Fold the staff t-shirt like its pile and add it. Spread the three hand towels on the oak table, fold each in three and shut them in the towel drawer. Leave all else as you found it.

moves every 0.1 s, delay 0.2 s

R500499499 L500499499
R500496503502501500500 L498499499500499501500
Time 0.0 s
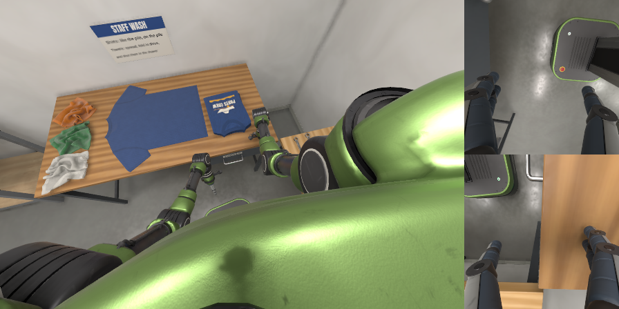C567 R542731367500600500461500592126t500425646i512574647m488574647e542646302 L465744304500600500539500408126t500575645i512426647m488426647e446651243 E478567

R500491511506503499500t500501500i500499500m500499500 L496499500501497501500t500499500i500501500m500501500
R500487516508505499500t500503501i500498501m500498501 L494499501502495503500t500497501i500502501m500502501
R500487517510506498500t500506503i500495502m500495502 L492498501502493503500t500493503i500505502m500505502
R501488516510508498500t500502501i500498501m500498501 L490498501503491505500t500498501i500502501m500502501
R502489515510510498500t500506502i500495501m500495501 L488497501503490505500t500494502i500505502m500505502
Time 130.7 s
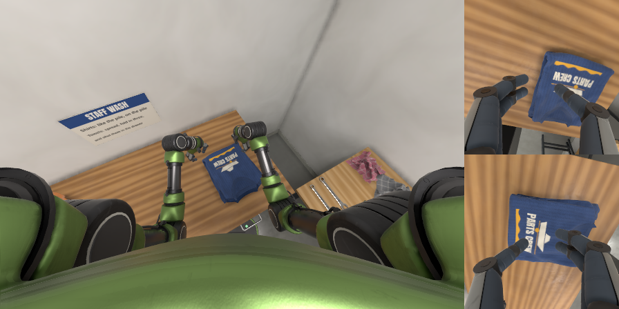C563 R509686359500600503570502429043t500470645i512530647m488530647e548652266 L453686345497600507575498566042t500530646i512471647m488470647e444654246 E500563

R505485481498502500500 L514485507496483498500
R504488485 L511488505497486498500
R503491488498501500500 L508490504498490499500
R502494492 L505494502499494499500
hold
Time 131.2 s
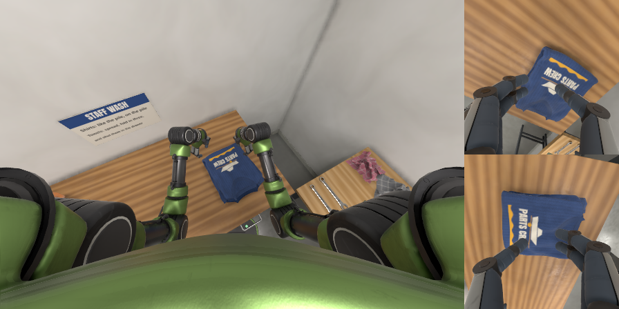C563 R512680351500600501568501427043t500469645i512530647m488529647e549653261 L459680349500600501555500583042t500530645i512471647m488471647e444654252 E500563

hold
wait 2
B500501500
B498504502
B495510504
B492515506
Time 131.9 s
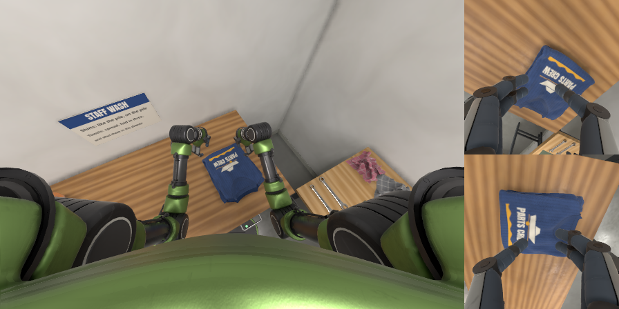C563 R512679350500600499568500426043t500469645i512530647m488529647e550653260 L460679349500600500552500585042t500530645i512471647m488471647e444654253 E500563

B489520507
L496499497 B487524509
B485529511
B482534514
B479538515
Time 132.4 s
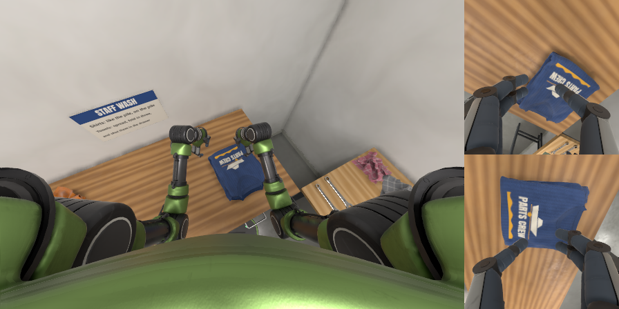C563 R512679349500600499568500427043t500469645i512530647m488529647e549653259 L459679349500600500552500585042t500530645i512471647m488471647e444654253 E500563

B478542516
B476545518
B474549520
B471552521
B470555521
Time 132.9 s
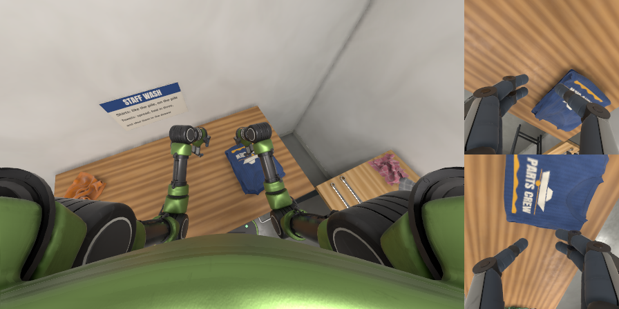C563 R512679350500600499568500427043t500469645i512530647m488529647e549653260 L459679349500600500552500585042t500530645i512471647m488471647e444654253 E500563

B469558522
B468560523
B466561525
B465563525
B465564525
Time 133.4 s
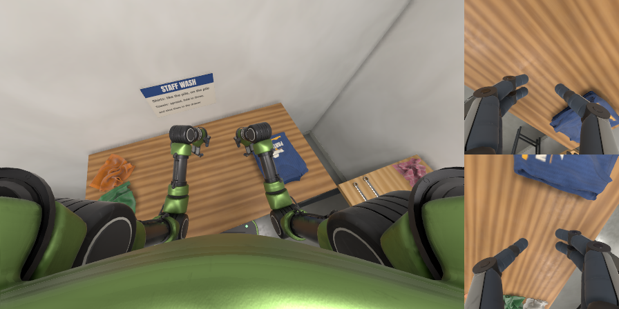C563 R512679350500600499568500427043t500469645i512530647m488529647e549653260 L459679349500600500552500585042t500530645i512471647m488471647e444654253 E500563

B465565525
B464565526
B464566526
B464565526
B465564526
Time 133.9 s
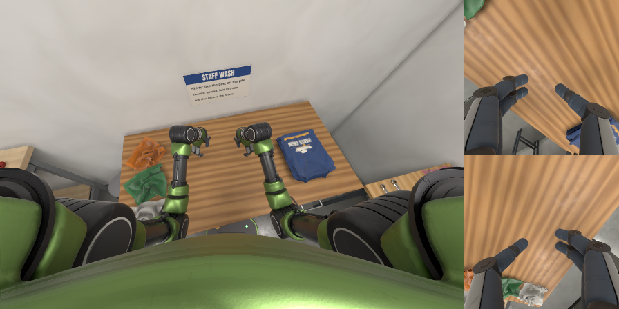C563 R512679350500600499568500427043t500469645i512530647m488529647e550653260 L460679349500600500552500585042t500530645i512471647m488471647e444654253 E500563

B465563525
B466562524
B468560523
B469557523
B470554522
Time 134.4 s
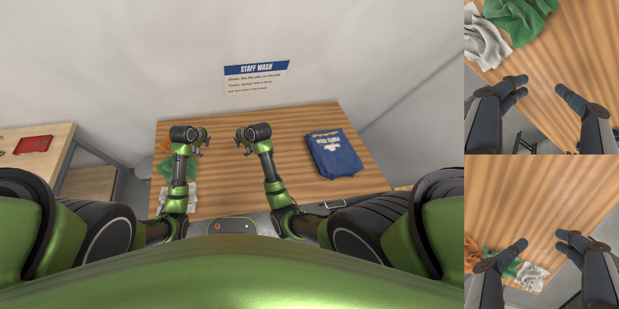C563 R512679350500600499568500427043t500469645i512530647m488529647e550653260 L460679349500600500552500585042t500530645i512471647m488471647e445654253 E500563

B472552520
B474549519
B476545518
B478541516
B480537514
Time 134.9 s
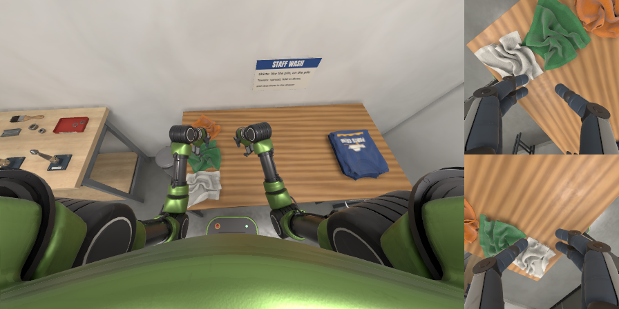C563 R512679350500600499568500426043t500469645i512530647m488529647e550653260 L460679349500600500552500585042t500530645i512471647m488471647e445654254 E500563

B482533513
B485528512
B488524509
B490519507
R502500500 B492514505
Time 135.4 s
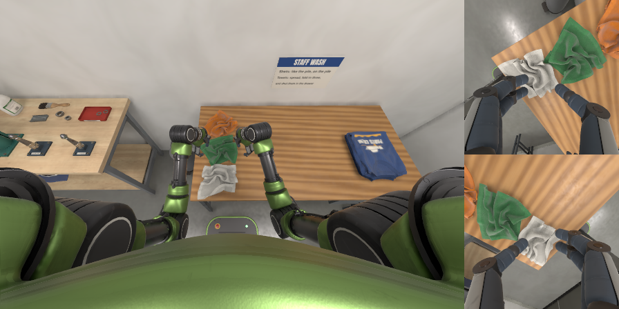C563 R512679350500600499568500426043t500469645i512530647m488529647e551653261 L460679350500600500552500585042t500530645i512471647m488471647e445654254 E500563

B495509504
hold
hold
hold
hold
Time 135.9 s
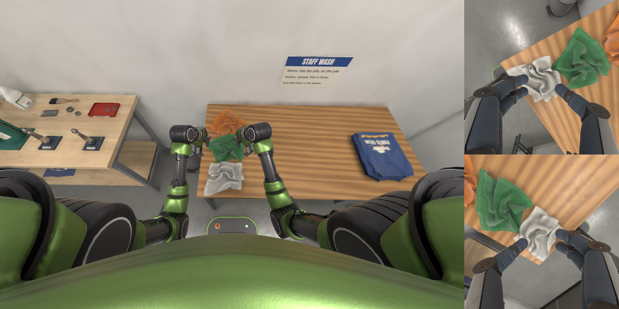C563 R513679350500600500568500426043t500469645i512530647m488529647e551653261 L460679350500600500552500585042t500530645i512471647m488471647e445654254 E500563

hold
hold
hold
R500502499 L500502499
R501507500e500508501 L501507499e500508501
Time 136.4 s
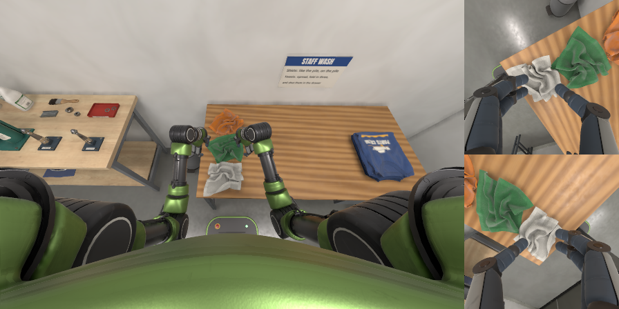C563 R512679350500600499568500427043t500469645i512530647m488529647e549653260 L459679349500600500552500585042t500530645i512471647m488471647e444654253 E500563

R501515500e500515501 L501515500e500516501
R501522499e500523501 L501522499e500523501
R500528499e500526500 L500528499e500526500
R500531499e500527499 L500531499e500527499
R500530499e500527499 L500530499e500527499
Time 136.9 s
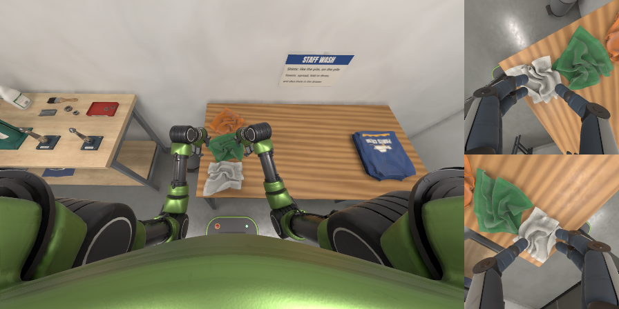C563 R512680350500600499568500427043t500469645i512530647m488529647e550653260 L460680349500600500552500585042t500530645i512471647m488471647e444654253 E500563

R500528498e500527500 L500528499e500527500
R500527498e500527500 L500527499e500527501
R500527499e500527501 L500527499e500527501
R500527499e500527501 L500526499e500527501
R500526499e500527501 L500526499e500527501
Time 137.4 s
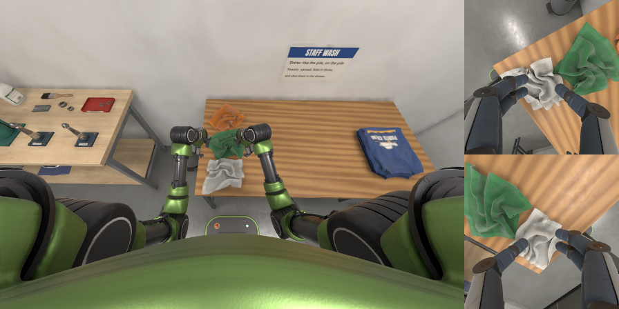C563 R512681350500600499568500427043t500469645i512530647m488529647e550653260 L460681349500600500552500585042t500530645i512471647m488471647e444654253 E500563

R500526499e500527501 L500526499e500527501
R500526499e500527501 L500526499e500527501
R500526499e500527501 L500526499e500527501
R500526499e500527501 L500526499e500527501
R500525499e500527501 L500525499e500527501
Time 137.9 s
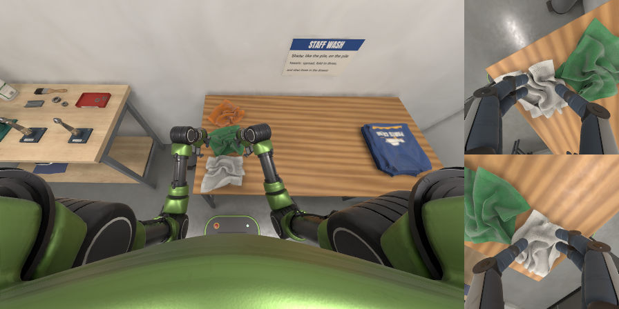C563 R512681350500600499568500427043t500469645i512530647m488529647e550653260 L460681349500600500552500585042t500530645i512471647m488471647e444654253 E500563

R500523499e500527502 L500523499e500527502
R500518499e499526503 L501519499e500526503
R500512499e499518503 L501512499e500518503
hold
hold
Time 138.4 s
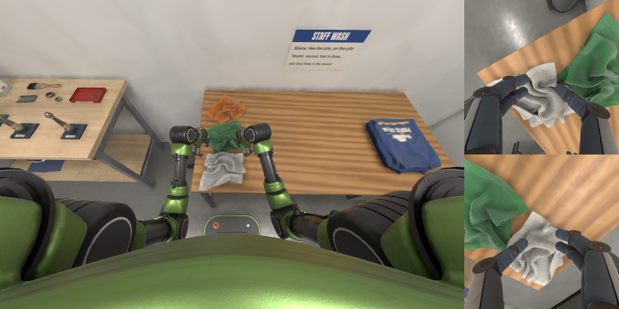C563 R512680350500600499568500427043t500469645i512530647m488529647e550653260 L459680349500600500552500585042t500530645i512471647m488471647e444654253 E500563

hold
Ri500499500m500499500 Lt500499500
R499501500500498500500t500502500i500498500m500498500 L501504499
R498502502500496500500t500506499i500495499m500495499 L502507500500499500500m500501500
R496505505500493500500t500502500i500498500m500498500 L504513500500498500500i500501500
R494508506500490500500 L505517501499497500500
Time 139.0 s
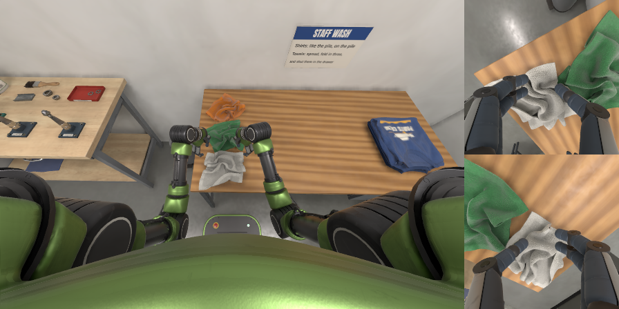C563 R512679350500600499569500427041t500470645i512529647m488528647e550653260 L460680350500600500552500585041t500530645i512471647m488471647e444654253 E500563

R493514507500487499500 L506522501499496501500t500496499i500503499m500504499
R492519507500484499500 L507526501499496501500t500497500i500503500m500503500
R492525507500483499500t500504499i500497499m500497499 L507529501499496501500t500495499i500504499m500504499
R493529506500482499500t500502500i500498500m500498500 L506531501499496500500t500499500i500502500m500501500
R495532505500482500500t500503499i500497499m500497499 L504531500500496500500t500497500i500502500m500503500
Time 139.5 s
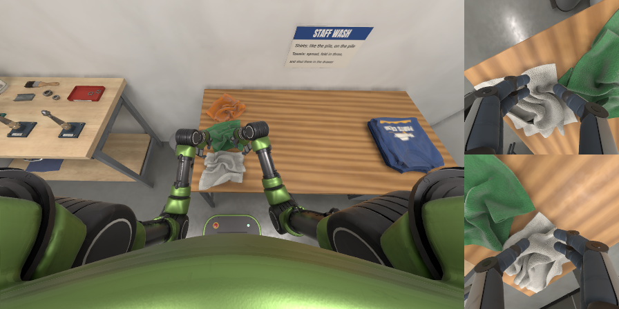C563 R509684353501600499580499440038t500472645i512527646m488527647e549652264 L462688350499600499548501588036t500527645i512474646m488474647e445654252 E500563

R496534503500483500500t500499500i500501500m500501500 L502530499500496501500t500501501i500500501m500500501
R498533502500486500500t500499501i500500501m500501501 L502527499m500499500
R499531500500491500500t500499501m500501501 L501523499500498500500m500499500
R500526500500495500500 L500518499
R501522499 L500514499
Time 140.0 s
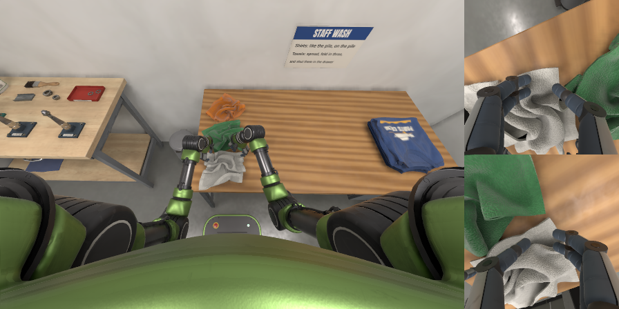C563 R507698355502600499592498460035t500474645i512526647m488526647e548652266 L463700351499600498544503590033t500526646i512475647m488475647e445654251 E500563

R501514499
hold
hold
L500501499
hold
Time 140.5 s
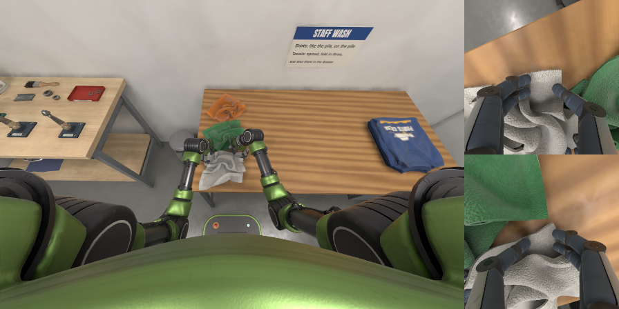C563 R507705355502600499593498463035t500474645i512525647m488525647e548652267 L463705351499600498543502590034t500526646i512475647m488475647e445654250 E500563

hold
R500502499i500500499 L500502499
R500503499i500499500m500499500 L500503499t500499500i500501500m500501500
Rt500505499i500495499m500496499 Lt500495499i500504499m500503499
Rt500510497i500492498m500492498 Lt500492497i500507498m500506498
Rt500514496i500489497m500489497 Lt500491497i500508498m500507498
Rt500513496i500489497m500489497 Lt500492498i500507499m500507499
Rm500492498 Lt500490497i500508498m500509498
Rt500504500i500495500m500495500 Lt500490497i500509498m500509498
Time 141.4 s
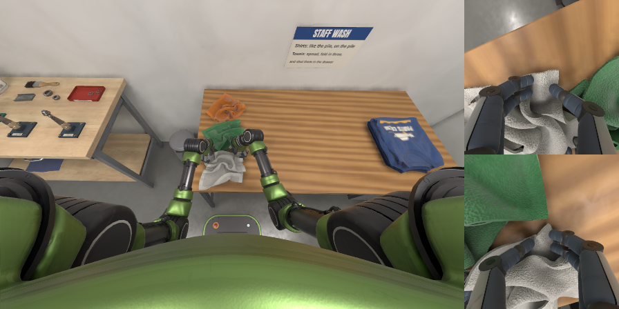C563 R507705356502600499593498463019t500483643i512518645m488519645e548652267 L463705351499600498543502590022t500519643i512481645m488480645e444654251 E500563

Rt500500501i500499501m500498501 Lt500492498m500507499
Ri500499501 Lt500495499m500506499
Rt500499501 Lt500496500m500506499
Rt500500501 Lt500495499i500503500m500507499
Rt500503500i500497500m500497500 Lt500494498i500504499m500508498
Rt500506498i500495499m500495499 Lt500491496i500506498m500510497
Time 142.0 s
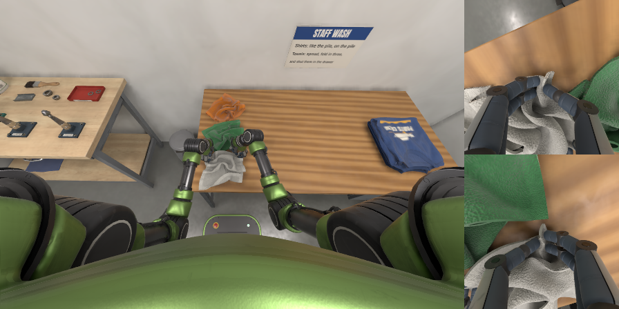C563 R507705355502600499593498463006t500489643i512511645m488512644e548652267 L463705351499600498543502590005t500510642i512490644m488486645e444654250 E500563

Rt500511496i500491497m500490497 Lt500489496i500507498m500512497
Rt500513494i500489496m500488496 Lt500487494i500509497m500513495
Rt500515493i500487495m500487495 Lt500484492i500511496m500516494
Rt500516492i500486494m500486494 Lt500483491i500512495m500517493
Rt500517491i500486494m500485494 Lm500517493
Ri500486494
Lm500517493
Rt500518491m500484493
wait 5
R501497498500501500500 L500496499500501500500
R503492496500503500500 L500492499
R505485494500505500500 L500485498501502500500
R506480492501506501500i500486494 L499479497501502500500
R507476491501507501500 L499476495502503499500
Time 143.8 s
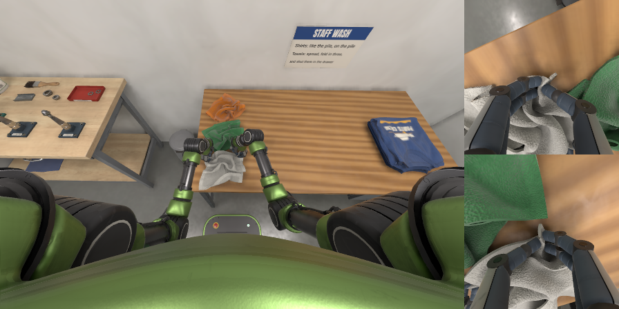C563 R507705355502600499592497462001t500491642i512508645m488510645e548652266 L463705350499600497544503590001t500508642i512492644m488488645e445654250 E500563

R507475491501507501500 L499475495501503499500
R507475491500507501500 L499475495501503499500i500513494
R507476492500507501500 L498476496501503500500
R506479493500506501500 L498479497501503500500
R505483494500505501500 L499484497
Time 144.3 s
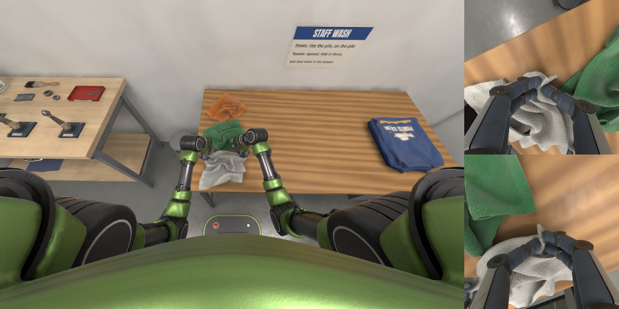C563 R510696352501600500588499453001t500491643i512508645m488511645e550653262 L463696349500600499547501588001t500508641i512492644m488487646e444654250 E500563

L499490497
R502495497500502500500 L500494498
hold
R500499499
hold
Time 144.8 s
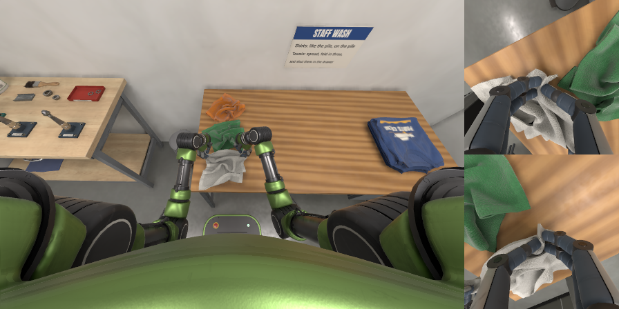C563 R512689350500600500585500448001t500491643i512508645m488510645e550653260 L462689348500600500549500587001t500507641i512492644m488487646e444654249 E500563

hold
hold
R501493498500501500500 L500493498500501500500
R502485496500502500500 L500486496500502500500
R503475493500504500500 L501475494500503500500
R505467491500505500500 L502467493500504500500
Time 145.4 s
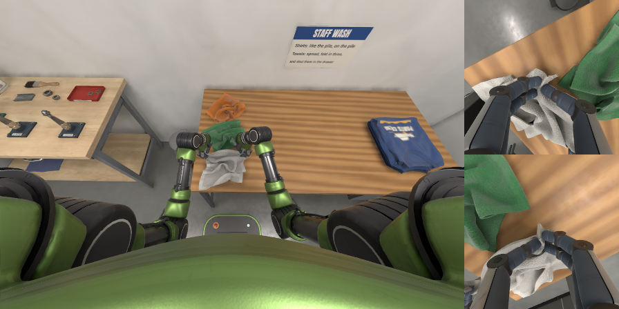C563 R512688350500600500585500447001t500491643i512508645m488510645e550653260 L462688348500600500550500587001t500507641i512492644m488487646e444654249 E500563

R506459489500507500500 L503459491500505500500
R508454488500507500500 L503454490500506500500
R509451488501508500500 L504451489501506500500m500518492
R510450488502507500500 L505451489502506500500
R511450488505506500500i500486494 L506451489505505500500
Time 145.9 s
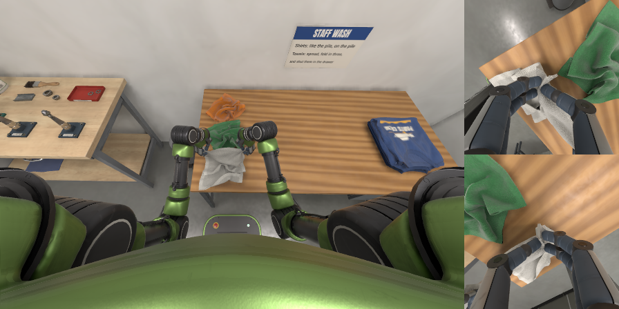C563 R514673346500600500580500440001t500491643i512508645m488510645e550653260 L463673345500600500555500583000t500507641i512492644m488487646e445654252 E500563

R512451487508505500500 L506450489508504500500
R512451487511504500500m500484493 L507450488510504500500
R513452487512504500500i500486493 L508451488512503500500
R513454488511503500500 L509454489511503500500
R513459490510503500500 L508459490511503501500
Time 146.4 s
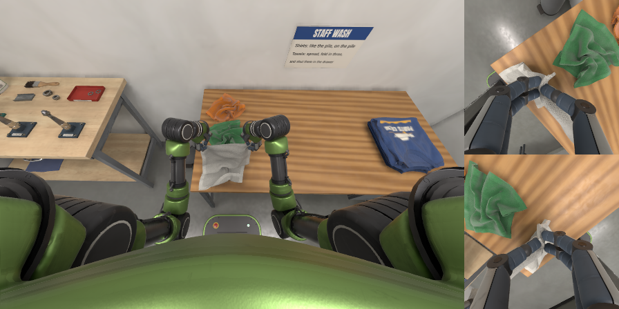C563 R518655342500600508575506435001t500491643i512507645m488510645e550653260 L466655342500600509560493579000t500507641i512492644m488491645e445653255 E500563

R511466492508503500500 L507466492508503501500t500484492
R509474494507502500500t500519490 L505474494506502500500
R506484496 L503484496504501500500
hold
Li500514493
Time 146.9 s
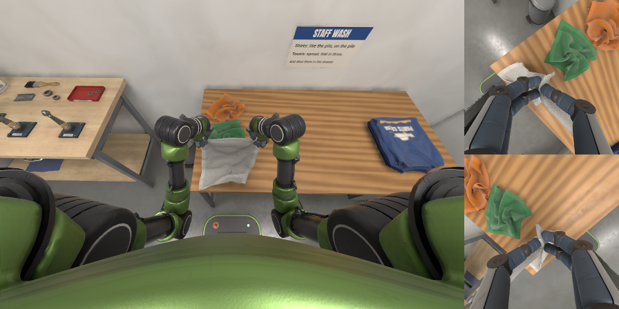C563 R523638339499597523572516433001t500491643i512507644m488510645e550653261 L469638338500597523564482575000t500507641i512492645m488492645e446653258 E500563

hold
hold
hold
R500500499
hold
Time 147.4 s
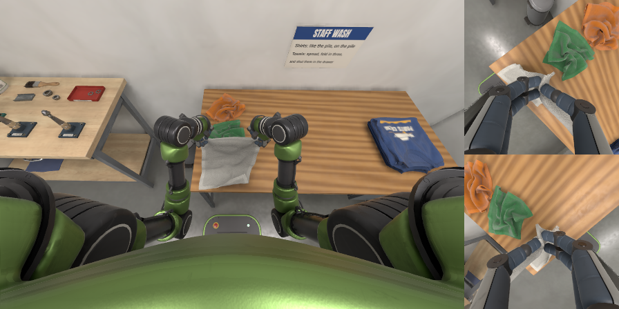C563 R524637339500597524572517433001t500491643i512507644m488510645e550653261 L469637338500597525564481574000t500507641i512492645m488492645e447653258 E500563

hold
hold
hold
hold
hold
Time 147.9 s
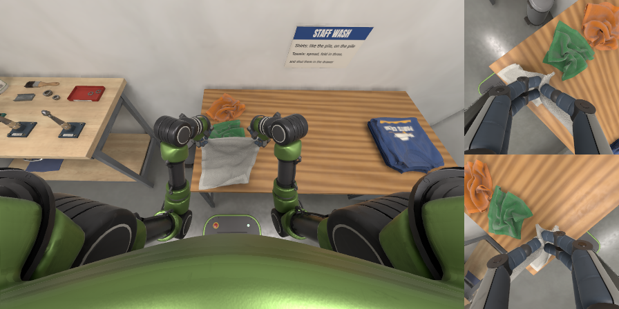C563 R524637339500597524572517433001t500491643i512507644m488510645e550653261 L469637338500597525564481574000t500507641i512492645m488492645e447653258 E500563

hold
hold
hold
hold
hold
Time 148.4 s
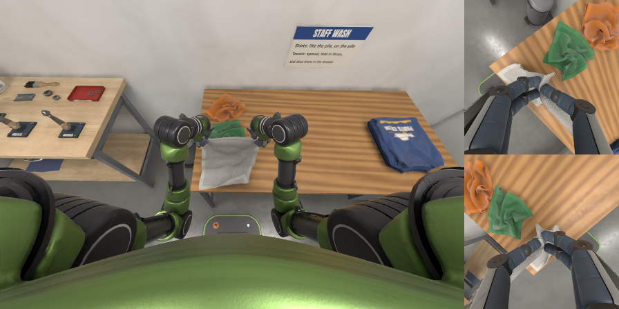C563 R524637339500597524572517433001t500491643i512507644m488510645e550653261 L469637338500597525564481574000t500507641i512492645m488492645e447653258 E500563

hold
hold
hold
hold
hold
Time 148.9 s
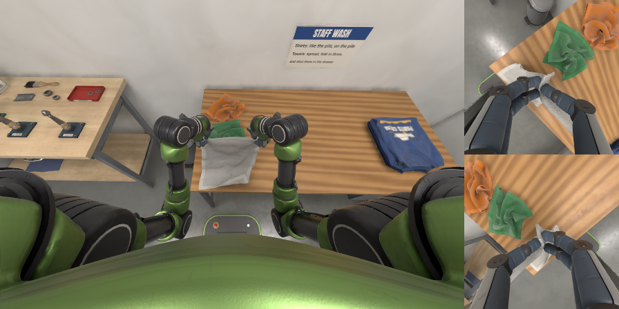C563 R524637339500597524572517433001t500491643i512507644m488510645e550653261 L469637338500597525564481574000t500507641i512492645m488492645e447653258 E500563

hold
R499500499 L501500499
R498500499 L502500499
hold
hold
hold
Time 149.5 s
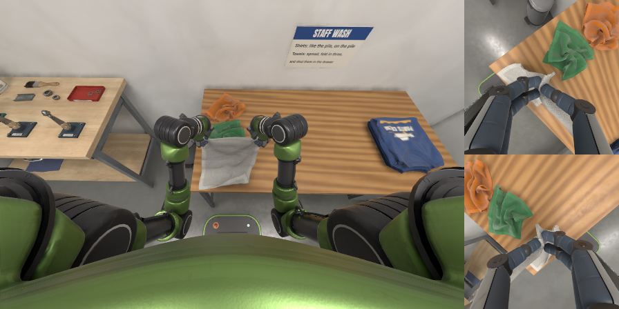C563 R524637339500597524572517433001t500491643i512507644m488510645e550653261 L470637338500597525564481575000t500507641i512492645m488492645e447653258 E500563

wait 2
R500500499 B498498500
B492493500
B483486500
B473478499
B465471499
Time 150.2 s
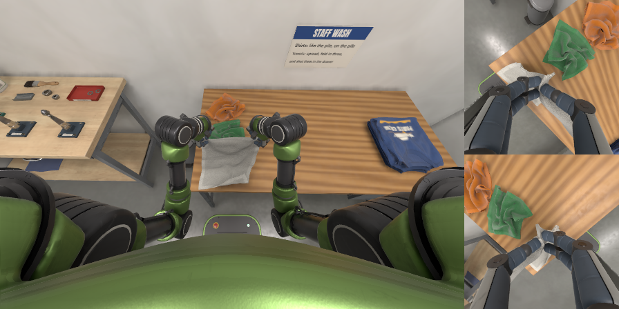C563 R524637338500597524572516433001t500491643i512507644m488510645e551653260 L470637338500597524564481575000t500507641i512492645m488492645e448653257 E500563

B458466499
L503499498 B454463499
B451460499
R499500501 B450459500
B450459500
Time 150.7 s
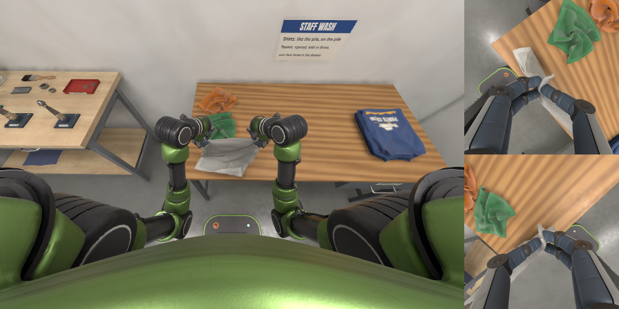C563 R523637338500597524572517433001t500491643i512507644m488510645e550653261 L470637338500597524564481575000t500507641i512492645m488492645e447653258 E500563

B452461499
B456464499
B461469499
B468474499
B476481499
